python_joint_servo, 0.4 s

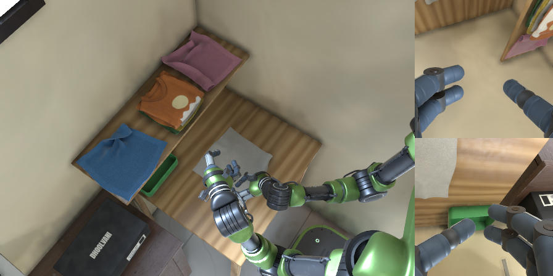R joints -47 7 104 -47 -93 -55, 525 90 986, 60 32 -73, -33 93 13, 10, tips 0 -17 141, 12 13 147, -12 7 146. L joints 12 23 136 -134 85 25, 550 133 1312, 32 -73 -61, 88 0 47, 40, tips 0 29 146, 12 -28 146, -12 -28 147. Torso joints 697. Base. Camera 260 544 2493, 29 -34 -90, -81 -58 -4
right.servo_j([-0.819, 0.127, 1.813, -0.826, -1.616, -0.953])
right.gripper.move(0.010)
right.move_thumb(0.000, -0.017, 0.141)
right.move_index(0.012, 0.013, 0.147)
right.move_middle(-0.012, 0.007, 0.146)
left.servo_j([0.217, 0.404, 2.370, -2.335, 1.478, 0.443])
left.gripper.move(0.040)
left.move_thumb(0.000, 0.029, 0.146)
left.move_index(0.012, -0.028, 0.146)
left.move_middle(-0.012, -0.028, 0.147)
torso.move(0.697)
base.move(0.000, 0.000, 0.000)

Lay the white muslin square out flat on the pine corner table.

right.servo_j([-0.743, 0.134, 1.784, -0.684, -1.597, -0.676])
right.gripper.move(0.036)
right.move_thumb(0.000, -0.028, 0.143)
right.move_index(0.012, 0.026, 0.147)
right.move_middle(-0.012, 0.025, 0.148)
left.move_index(0.012, -0.028, 0.147)
